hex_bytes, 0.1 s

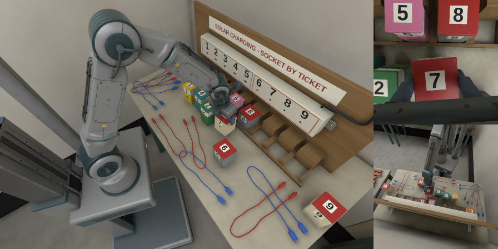R 99 673 526, 19 97 16, 63 0 -78, 71. Base. Camera 784, -8 80 59, 99 10 0

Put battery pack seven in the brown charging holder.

8349127CF7F47FE82E76B800800800
